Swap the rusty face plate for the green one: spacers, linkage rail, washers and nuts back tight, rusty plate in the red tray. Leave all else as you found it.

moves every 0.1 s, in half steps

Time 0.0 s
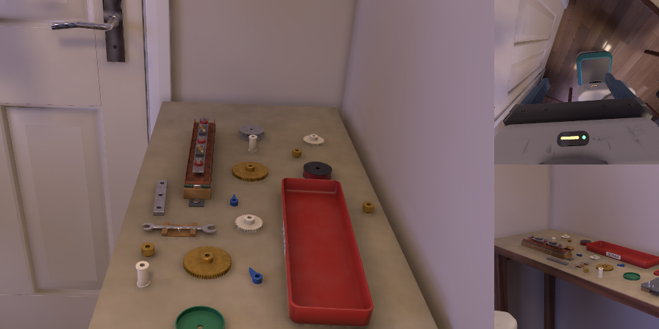C528 R387550469500600500556500417110e352471386

hold
B504500495
B512500481
B524499461
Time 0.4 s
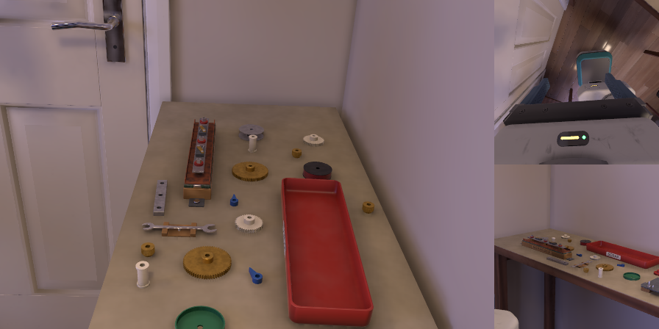C528 R392550470500600500554500416110e354471387

R506502502 B534499441
R504500500 B541498425
R503500499 B544498414
B543497410
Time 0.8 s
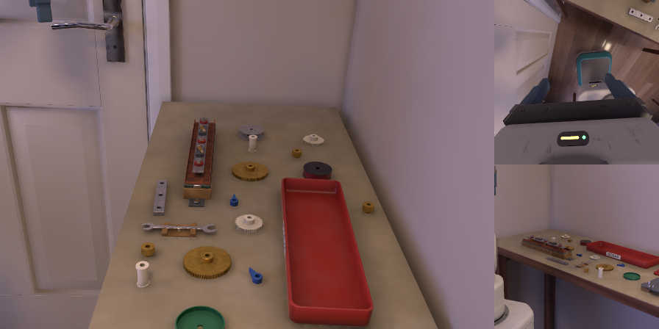C528 R420550469500600500542500409110e370471393

B536497414
B526496428
B515494455
hold
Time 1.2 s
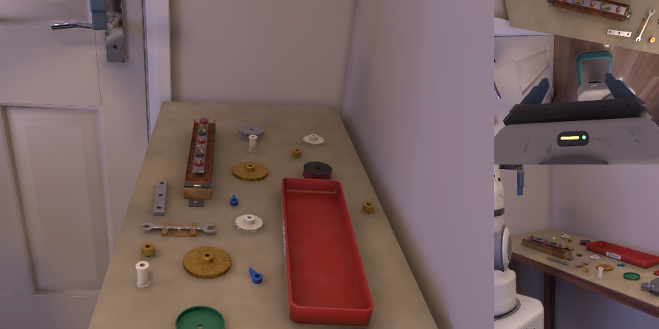C528 R441550464500600500528500404110e382471397

R493498500
R494498501
hold
hold
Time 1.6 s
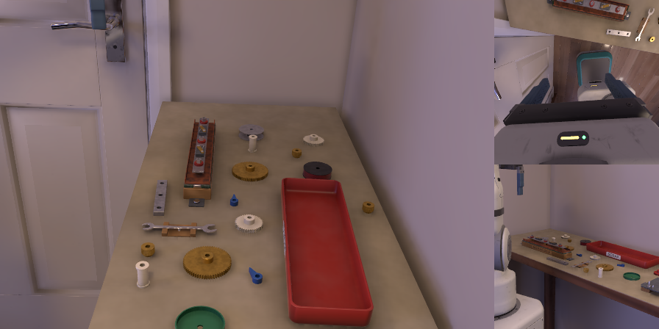C528 R441550464500600500528500404110e382471397

hold
hold
hold
R510506495500514500460 B500500500
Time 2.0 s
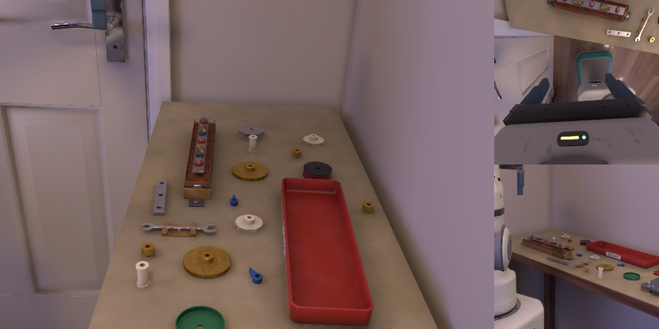C528 R441550464500600500527500404110e382471397

R520512487500530500460
R540520478500550500460
R550528470500570500460
R562534461500588500460
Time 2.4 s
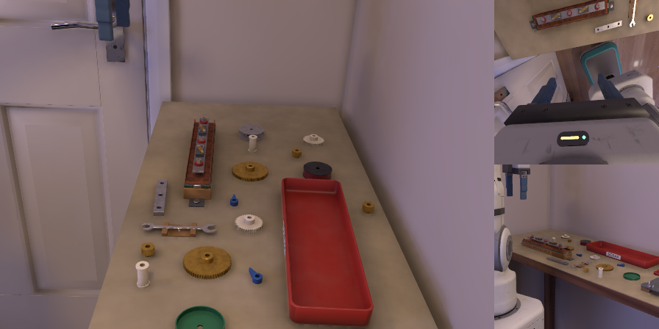C528 R450555459500600500485500401077e385471399

R573540456500598500460
R577542454500602500460
R576540456500604500460
R576540456498604499461
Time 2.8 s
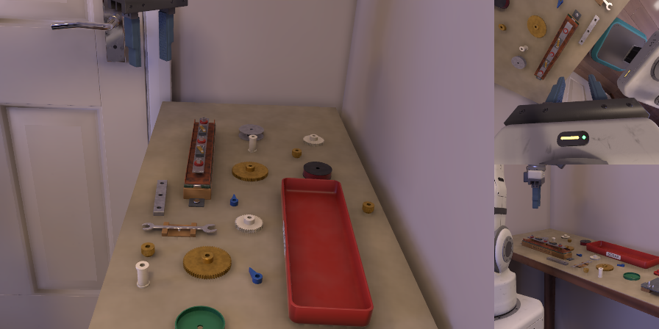C528 R466564450499600500422499437041e392472402

R577542454498604499500
R574542455498604499500
R569544459499602497500
R554548468499594497500
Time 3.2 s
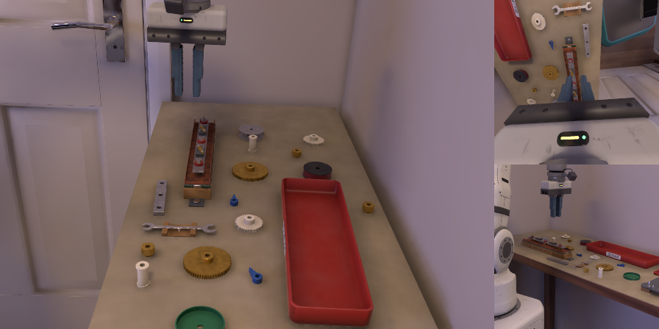C528 R480573441500600500400500507016e404475405

R534550479500582500500
R516542489500560500500
R507532497498540499500
R500516500499520497500
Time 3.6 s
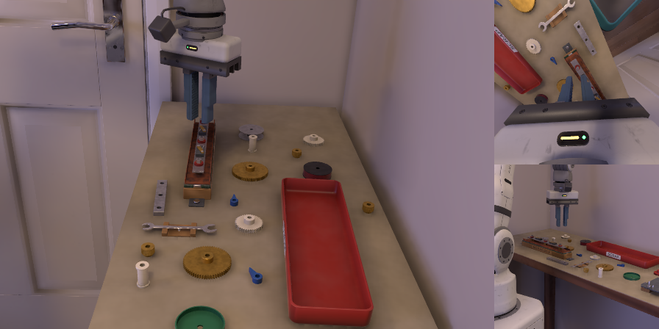C528 R484581439500600500411500545016e410477407

hold
hold
R500500500500500500500
R500500500
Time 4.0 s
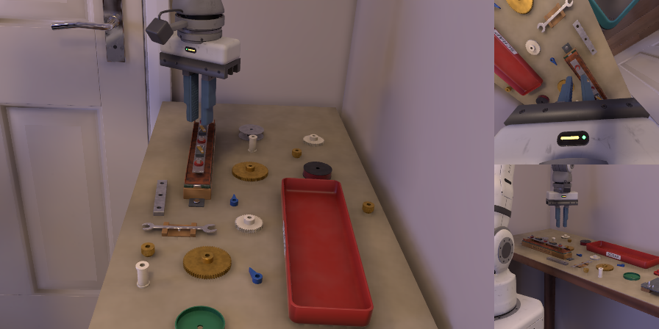C528 R484581439500600500411500546016e410477407

hold
hold
hold
R500510500
R499522502
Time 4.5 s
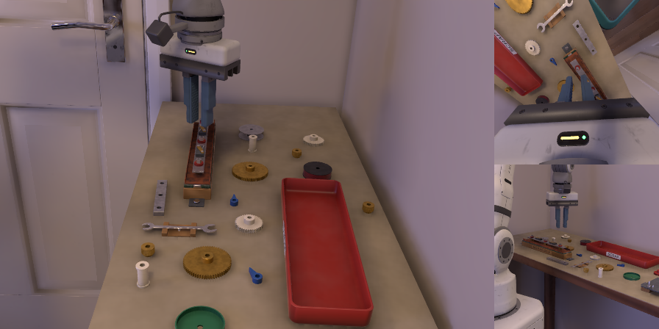C528 R484582439500600500411500546016e410477407

R498540503500502500500
R498552503
R499558502500502500500
R500556500
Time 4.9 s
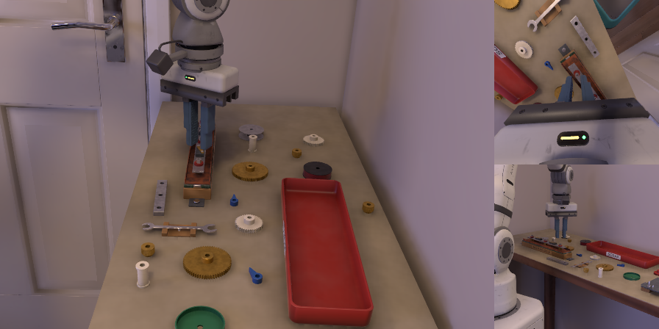C528 R484593440500600500412500547016e415479409

R498544499
R500530500
R500514500
hold
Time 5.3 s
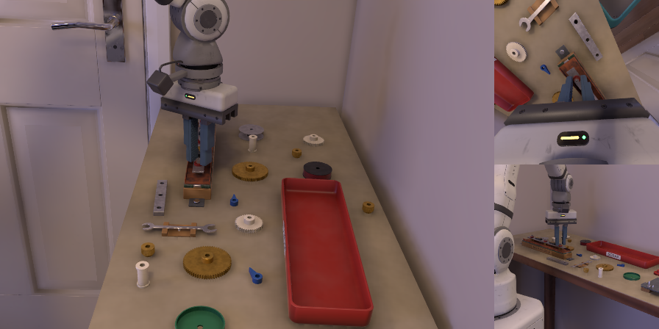C528 R484599440500600500412500547016e419481411

hold
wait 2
R500500500500500500485
hold
hold
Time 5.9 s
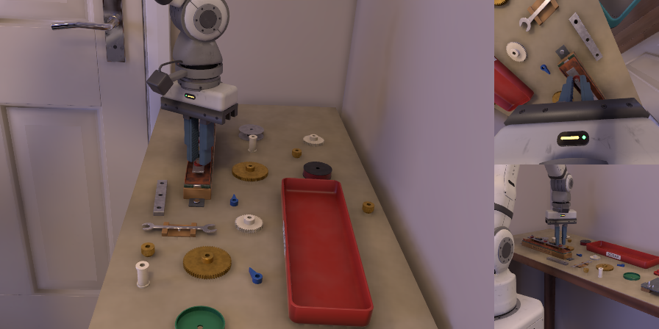C528 R484599440500600500412500547009e419481411

hold
hold
hold
R500500500500476500500
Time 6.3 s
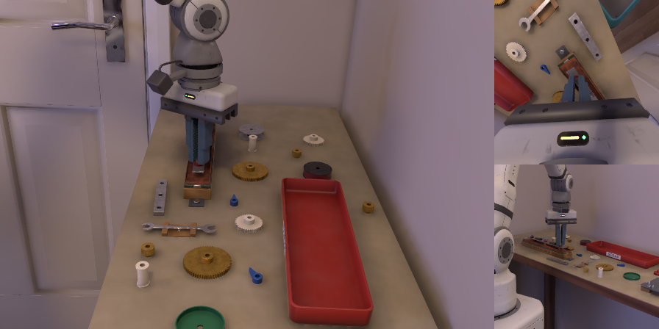C528 R484599440500600500411500546007e419481411

R500500500500432500500
R500500500500398500500
R500500500500386500500
R500500500500386500500
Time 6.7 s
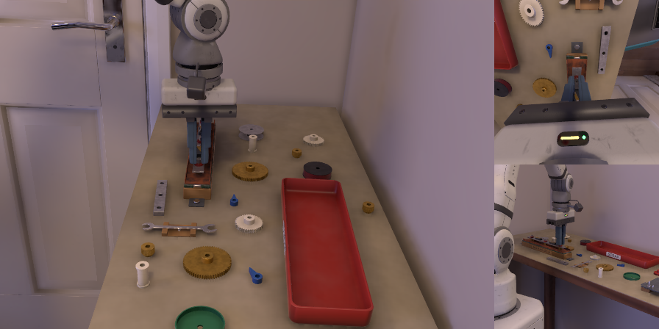C528 R483599440500600500401500486007e419481411

R500500500500386500500
R500500500500386500500
R500500500500386500500
R500500500500386500500
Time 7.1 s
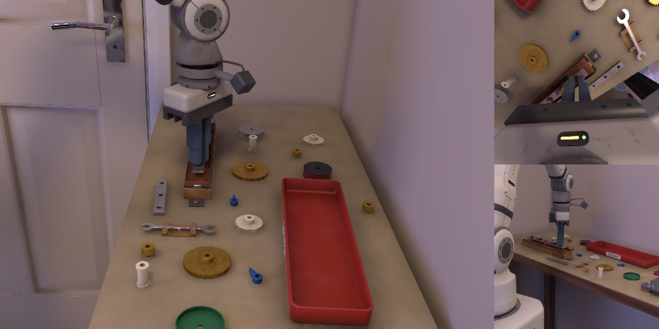C528 R483599440500600500451500413007e419481411

R500500500500386500500
R500500500501386498500
R500500500501386498500
R500500500500386500500
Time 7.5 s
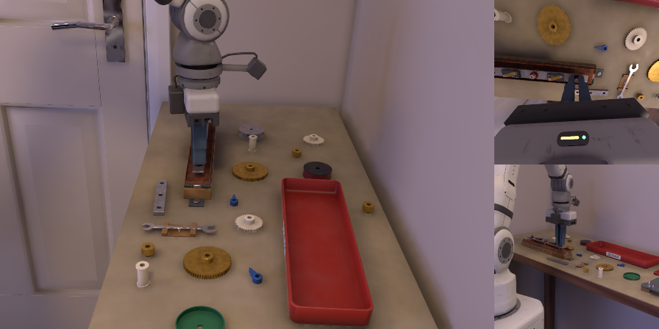C528 R483599440500600500531500405007e419481411

R500500500500386500500
R500500500500386500500
R500500500500386500500
R500500500500386500500
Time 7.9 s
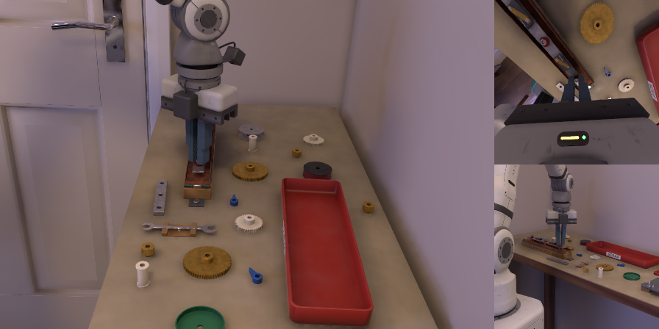C528 R483599440500600500586500449007e419481411

R500500500500386500500
R500500500501386498500
R500500500501384498500
R500500500500386500500
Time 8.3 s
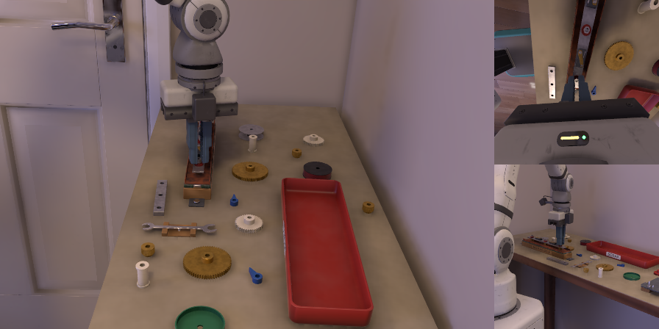C528 R484599440500600500592500539007e419481411

R500500500500386500500
R500500500500386500500
R500500500501386498500
R500500500501410498500
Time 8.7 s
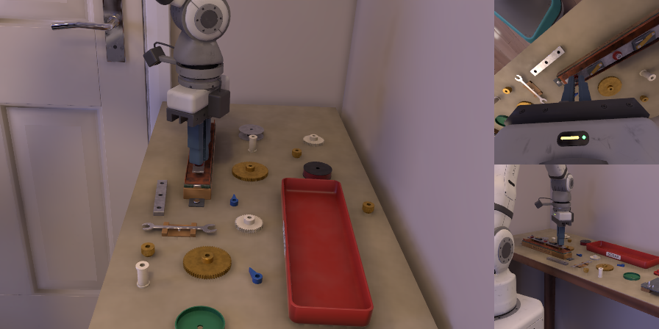C528 R484599440500600500535500594007e419481411

R500500500500454500500
hold
hold
R500500500500506500510
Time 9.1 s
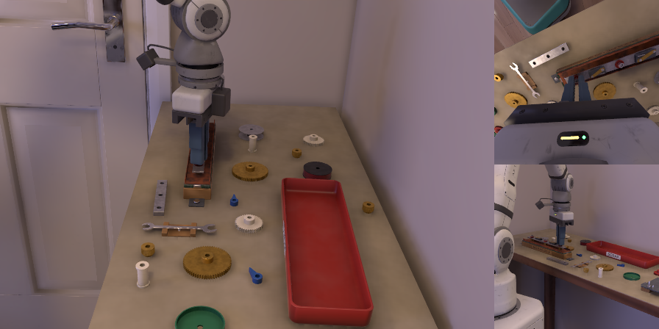C528 R484599440499600500524500597007e419481411

R500500500500516500506
R500500500500538500500
R500500500500562500500
R500500500500590500500
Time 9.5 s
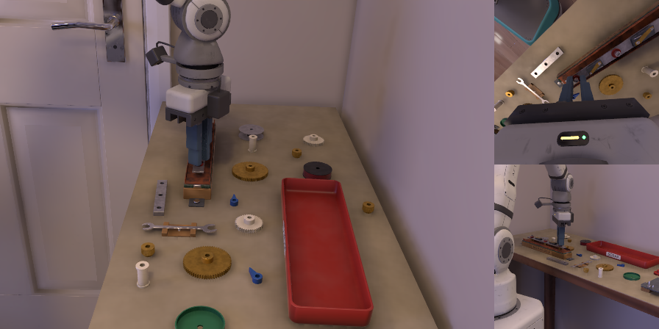C528 R484599440500600500555500583013e419481411

R500500500500612500500
R500500500500622500500
R500500500500622500500
R500500500500622500500
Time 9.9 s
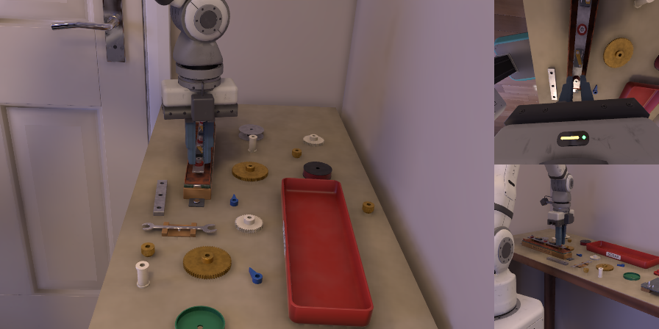C528 R484599440500600500599500512013e419481411

R500498500499624502500
R500498500499624502500
R500500500500624500500
R498500499500624500500
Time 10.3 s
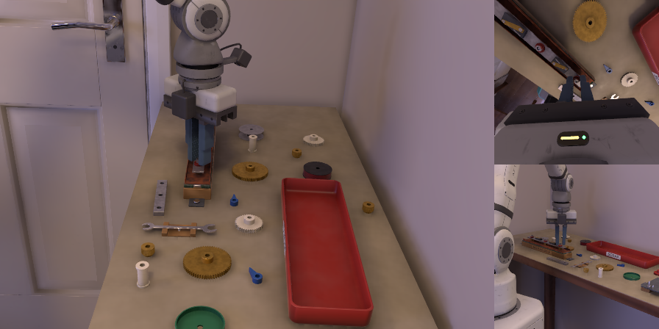C528 R484599440500600500571500430013e419481411

R498500499500624500500
R500500500500624500500
R499500502500624500500
R500500500500624500500
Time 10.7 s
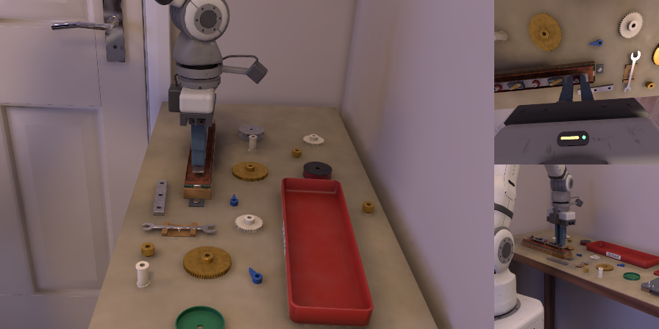C528 R483599440500600500489500401013e419481411

R500500500502624501500
R500500500502624501500
R500498500500624500500
R500498500500624500500
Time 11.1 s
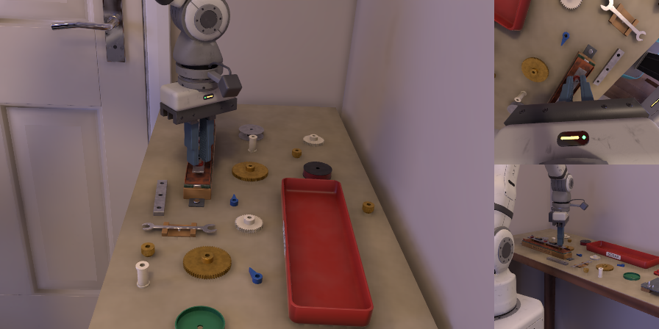C528 R484599440500600500416500446013e419481411

R500500500500624500500
R500500500500624500500
R500500500500624500500
R500498500500624500500
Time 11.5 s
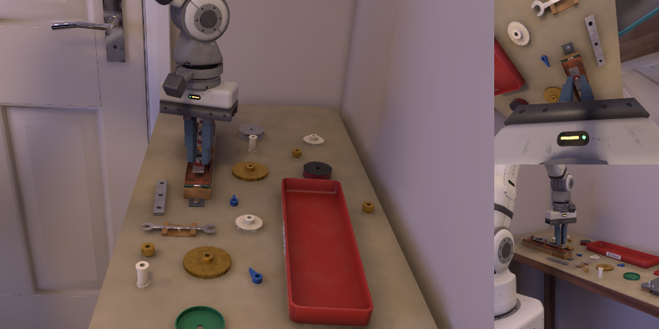C528 R484599440500600500405500532013e419481411

R498500499500616500500
R500500500500574500500
hold
R500500500500504500500
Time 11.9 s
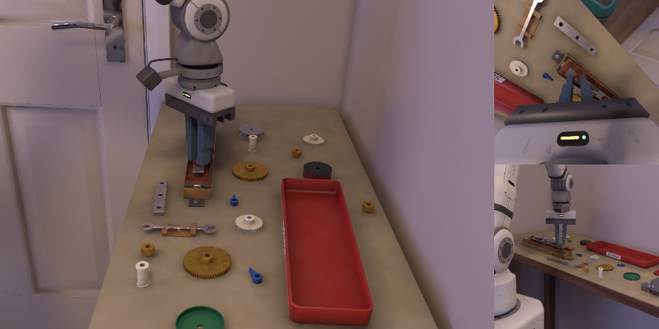C528 R484599440500600500428500569013e419481411

hold
R500500500500498500487
R500498500500494500500
R500498500500486500500
R500500500500462500500
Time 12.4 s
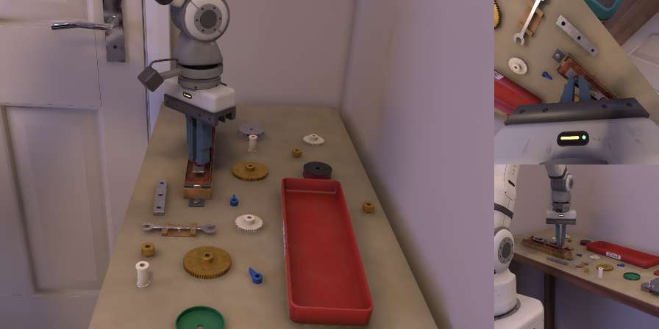C528 R484599440500600500423500564007e419481411

R500500500500438500500
R500500500500410500500
R500500500500388500500
R500498500500378500500
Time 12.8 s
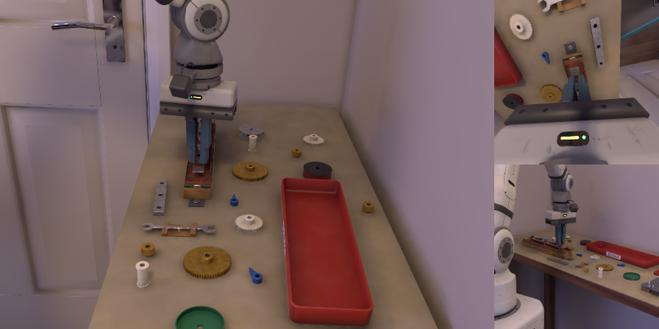C528 R483599440500600500400500500007e419481411

R500498500500378500500
R500498500500378500500
R500500500500376500500
R500500500500376500500
